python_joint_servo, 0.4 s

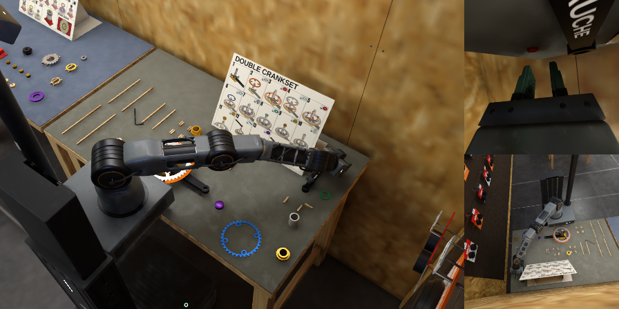R joints 44 84 32 49 23 118, 646 -496 46, 71 -29 -64, 37 93 0, 28. Torso joints 584. Base. Camera -363 -723 1273, 51 36 -78, 58 -82 0
arm.servo_j([0.775, 1.471, 0.564, 0.862, 0.400, 2.059])
arm.gripper.move(0.028)
torso.move(0.584)
base.move(0.000, 0.000, 0.000)

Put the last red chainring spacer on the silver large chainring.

arm.servo_j([0.779, 1.506, 0.511, 0.833, 0.414, 2.088])
